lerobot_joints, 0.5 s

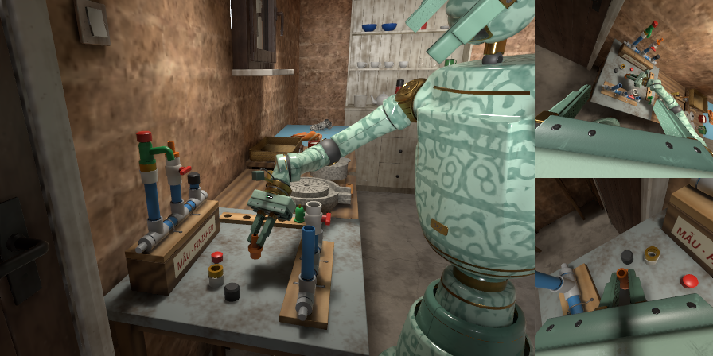R joints 57 33 -58 96 65 -60 -155, 601 -78 851, 52 50 -69, 70 -72 0, 16. L joints 115 61 -48 110 -109 117 9, 436 237 1285, 48 -48 -73, -32 -87 36, 110. Torso joints 277. Base. Camera 728 627 1242, -21 -93 -31, -98 22 -1
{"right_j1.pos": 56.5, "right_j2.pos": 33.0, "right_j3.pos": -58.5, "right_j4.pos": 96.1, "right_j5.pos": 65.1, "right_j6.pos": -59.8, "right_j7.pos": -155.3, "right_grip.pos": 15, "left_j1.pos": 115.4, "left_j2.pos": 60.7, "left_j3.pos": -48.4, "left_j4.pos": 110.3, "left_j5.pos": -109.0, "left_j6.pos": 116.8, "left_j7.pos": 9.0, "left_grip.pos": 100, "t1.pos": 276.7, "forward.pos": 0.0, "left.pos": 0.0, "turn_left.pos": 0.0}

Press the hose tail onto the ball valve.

{"right_j1.pos": 67.7, "right_j2.pos": 37.1, "right_j3.pos": -57.7, "right_j4.pos": 110.8, "right_j5.pos": 75.7, "right_j6.pos": -78.0, "right_j7.pos": -136.4, "right_grip.pos": 0, "left_j1.pos": 115.4, "left_j2.pos": 60.7, "left_j3.pos": -48.4, "left_j4.pos": 110.4, "left_j5.pos": -109.0, "left_j6.pos": 116.8, "left_j7.pos": 8.9, "left_grip.pos": 100, "t1.pos": 276.8, "forward.pos": 0.0, "left.pos": 0.0, "turn_left.pos": 0.0}
